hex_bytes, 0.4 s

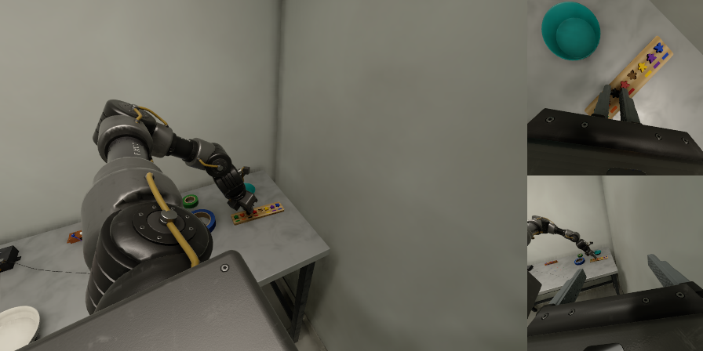R 357 229 39, -23 20 95, 96 -9 26, 110. L -58 640 646, 24 92 32, 80 0 -59, 17. Camera 675, 0 60 80, 100 0 0

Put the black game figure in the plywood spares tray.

8008008008008008000007D9810849800800800DC3
